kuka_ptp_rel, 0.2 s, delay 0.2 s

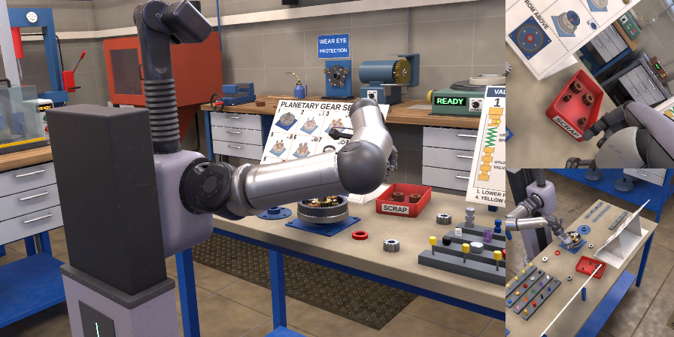R joints 149 75 46 113 -93 -68 36, 484 -276 920, -1 0 -100, 100 1 -1, 15, tips 12 20 104, 12 59 106, 5 37 62, -8 34 55. Torso joints 607. Base. Camera -599 -863 1268, 71 66 -24, 67 -74 -6

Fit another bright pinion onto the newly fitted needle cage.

PTP_REL {A1 -6.39, A2 -2.93, A3 1.87, A4 -10.80, A5 4.59, A6 3.93, A7 -8.40}
GRIP(14.8)
